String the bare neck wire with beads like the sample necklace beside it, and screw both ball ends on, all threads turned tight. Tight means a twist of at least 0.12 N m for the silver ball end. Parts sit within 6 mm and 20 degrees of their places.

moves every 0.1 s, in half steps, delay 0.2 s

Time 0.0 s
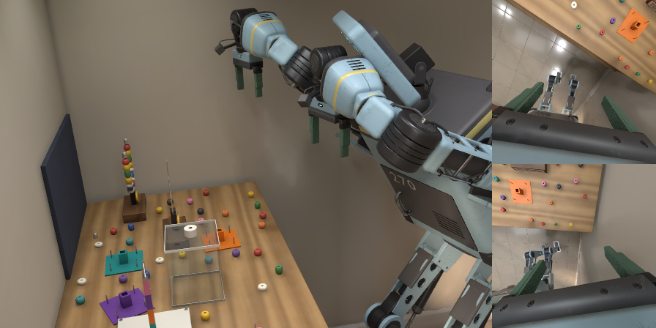C522 R496602660500600500454500589110e536573598 L546617565500600500454500589110e576590499

hold
R500494500e490508499 L500494500
R502482501e473516499 L500482500e494498504
R502468501499500502500e465512503 L502468501e491492507
R500454500e470500508 L502456501499500502500e495478509
R502446501e483480513 L502444501e500466513
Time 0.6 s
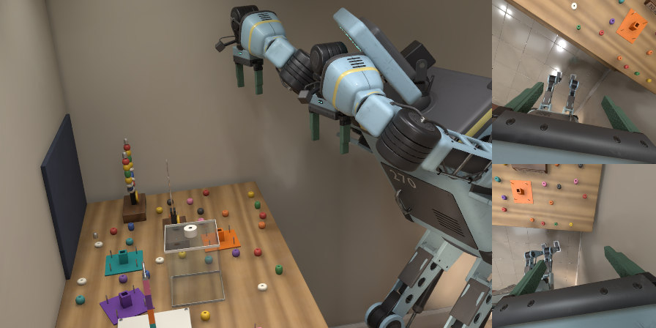C522 R497598660499600500453500589110e532575598 L546613565500600500454500589110e575589500

R502452501e497468509 L502450501e501466511
R502458501e504462506 L502460501e502466507
R500462500e505460504 L500464500e505466504
R500460500e507458505 L498458499e506462506
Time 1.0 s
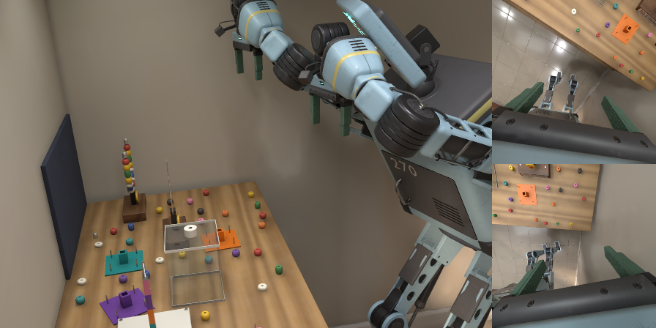C522 R497587660499600500453500588110e530569600 L547602565499600499454500589110e575581502

R500460500e509458505 L500460500e506464506
R500464500e507462505 L500466500e507468505
R498470499e508466503 L498470499e508468503
R494482498e506472500 L497480497e508474501
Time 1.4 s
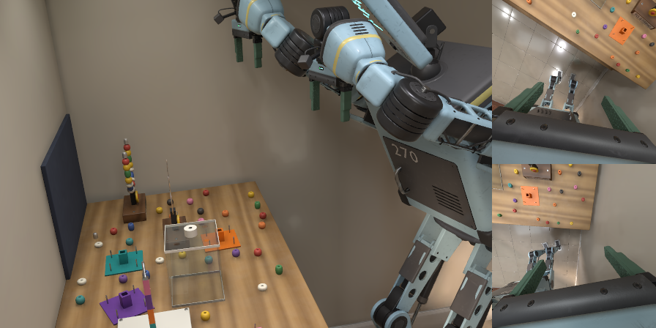C522 R497578660499600500453500588110e532560601 L547593565499600499454500589110e576573503

R494498498501500498500e503488497 L497498497501500498500
Re501498498
R499504497
hold
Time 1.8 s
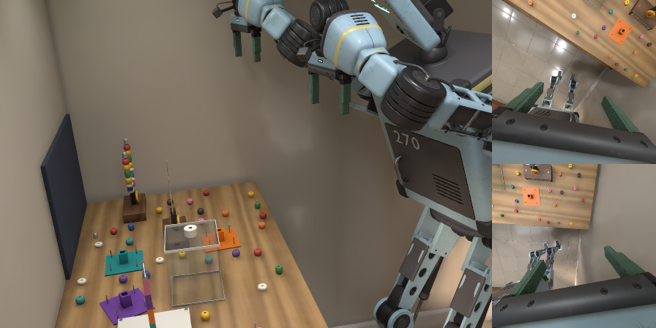C522 R496577660500600500453500589110e533557601 L546592565500600500454500589110e577571503

hold
R532496507497510503500e522478493 L515508493497492503460e510490484
R562496511494520504500e538462488 L529526485494484504460e523480465
R588492514492528506500e521484488 L541550480493476508460e535470453
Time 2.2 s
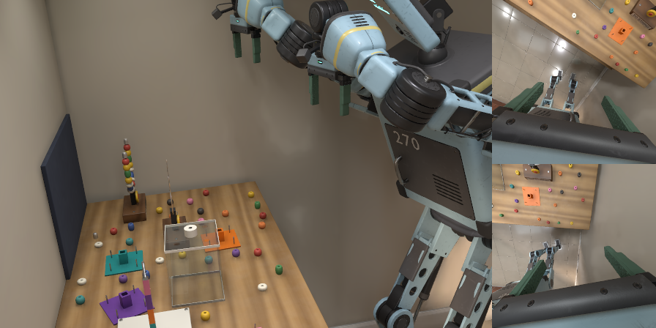C522 R499577660499600499456500590110e534555600 L547592564499600499452501588110e578570501

R602492516489532507500e504500495 L544572477492472510460e544462452
R604494517489534507500e504494501 L542584476492472510460e545460461
R604494517489536507500e513480505 L542586476490472509470e529480470
R606492518489536507500e519468511 L544584477490472509500e514502479
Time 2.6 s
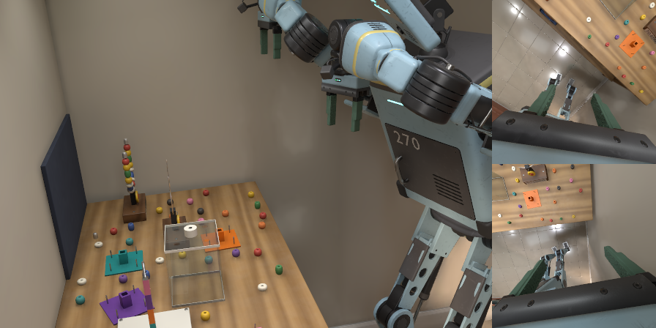C522 R520575664493599493478505597110e538552599 L556607559493599492435502576053e587562492

R608494518489534507500e521462518 L544586477493472508500e504514482
R607494520489534507500e523458525 L545584475492470510500
R605492520489536507500e520456533 L545578475490472509500
R605494520487536506500e515458543 L539560480492478506500
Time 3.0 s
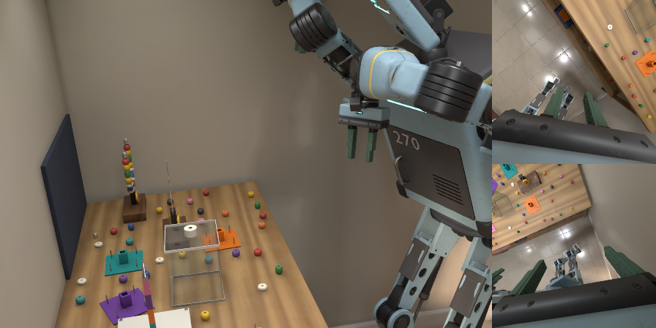C522 R543573668483598488504513599110e543544602 L566626554488598483420501560037e589564488

R607494522488534504500e522452548 L528538486496486505500
R607494522490534505500e534448550 L515520493499492504500
R603492519489534507500e542446550
R581494516492528504500e533458545
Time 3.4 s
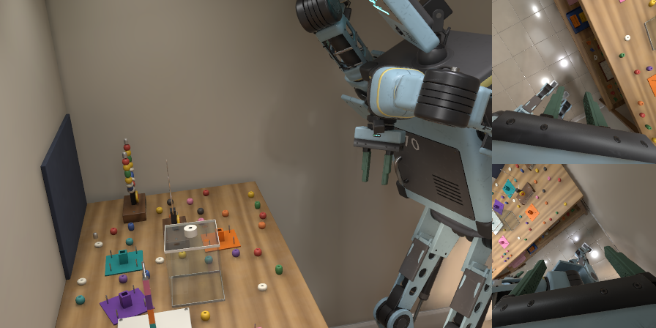C522 R566572672474595485529522593110e548534612 L573636550487597478413500550037e588566487

R555496513495518502500e513476541
R527498507498510499500e501490528
hold
R502498501
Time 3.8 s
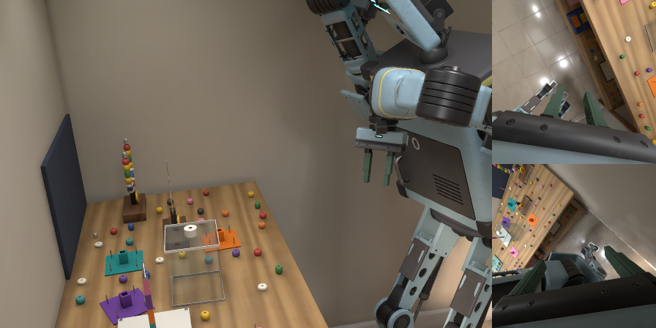C522 R579571675469594485542528586110e553528620 L573636550487597478413500550037e588566487

hold
hold
hold
Re493502508
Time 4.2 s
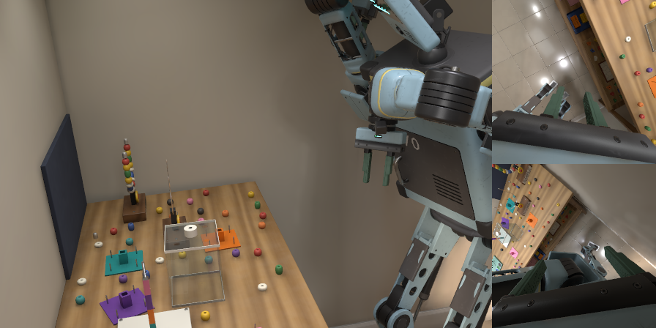C522 R579571675470594485542527586110e552528620 L573636550487597478413500550037e588566487

Re481506519
hold
Re490504509
hold
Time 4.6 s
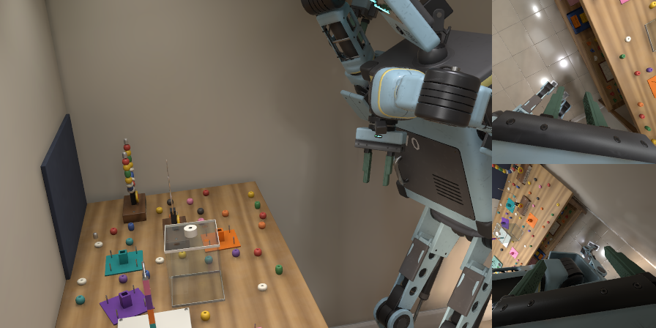C522 R579571675470594485542527586110e550528622 L573636550487597478413500550037e588566487

hold
hold
B504500496
B514499488
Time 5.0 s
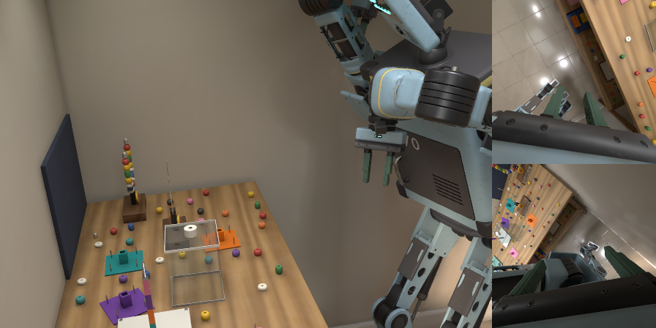C522 R579571675470594485542527586110e549529623 L573636550487597478413500550037e588566487

B527497478
R489500496500500500500 B539495468
B548494460
B555493454
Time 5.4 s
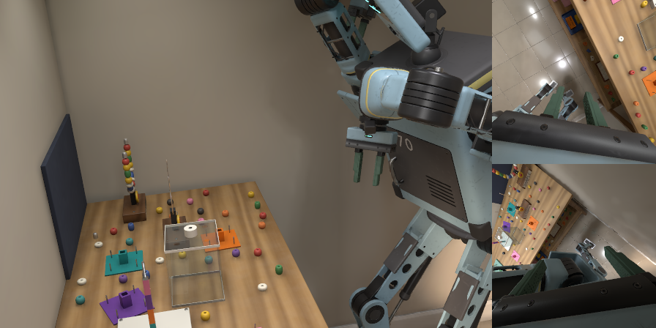C522 R575571674468594487548527584110e541529624 L561635550485597479417499555037e572566486

B560492450
B562492448
B561492448
B558492451
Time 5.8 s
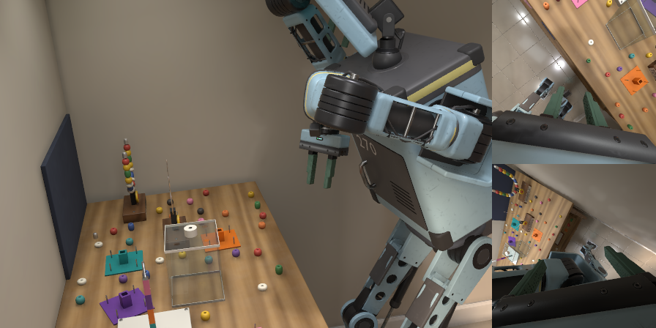C522 R562571673467594492560527576110e522529629 L530636553482597481426499567037e532566488

B552493456
B544494463
B534496471
B522497481
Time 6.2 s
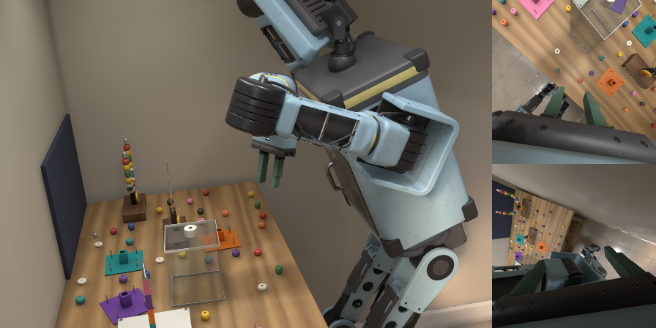C522 R551571675466594497569527567110e505529636 L502636560480597484436500577037e496566495

B510499491
hold
hold
hold
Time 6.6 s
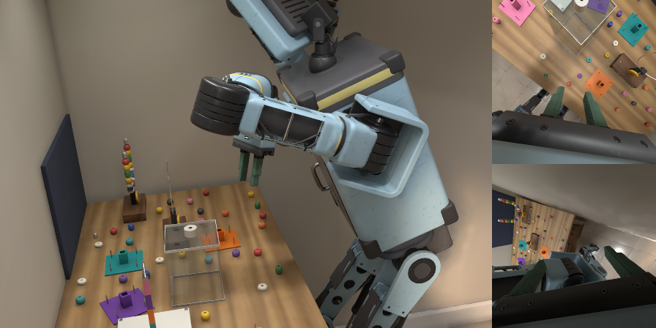C522 R548571675466594498572527564110e501529639 L495636563480597484439500579037e486566498

hold
hold
hold
hold
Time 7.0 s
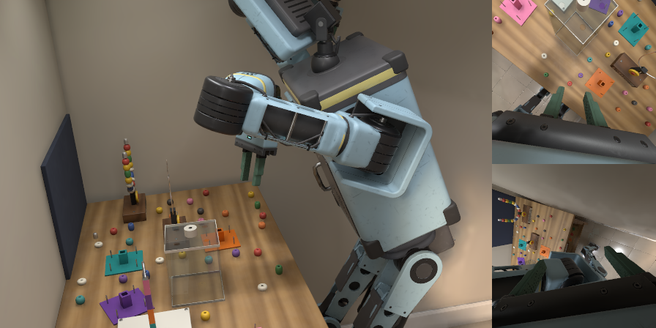C522 R549571675466594498572527564110e502529638 L496636562479597485439500579037e487566498

L502512501503490499500
L502526501506480496500
L504546501508474494500
L504562499510470495500
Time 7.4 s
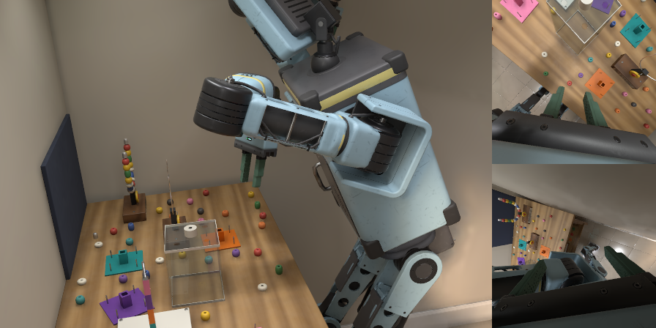C522 R549571675466594498572527564110e501529638 L496638563482597485433499574037e486568498

L506570500510468495500
L504570501510468495500
L504570501510468495500e491548497
L504572501508466494500e491548495
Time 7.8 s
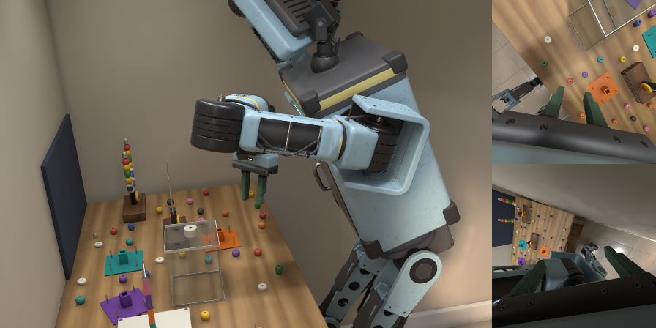C522 R549571675466594498572527564110e501529638 L497653563489599489417497556037e483578497

L504570501510466495500e494552492
L506570502510468495500e496556488
L504570501511468493500e499558485
L504566501510468495500
